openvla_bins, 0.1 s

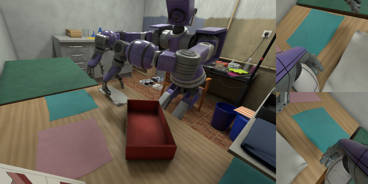R -267 -114 856, 6 78 62, -58 53 -62, 57, tips 15 11 125, 21 83 125, 4 83 126, -13 83 122. L -123 -16 702, 26 81 53, 94 -34 7, 61, tips 15 -9 125, 21 -85 125, 4 -85 125, -13 -85 122. Base. Camera 406, 8 -88 -46

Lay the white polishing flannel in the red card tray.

127 124 133 121 120 130 150 128 128 128 128 128 128 128 128 128 128 128 128 128 126 131 126 137 138 161 128 128 128 128 128 128 128 128 128 128 128 128 128 128 128
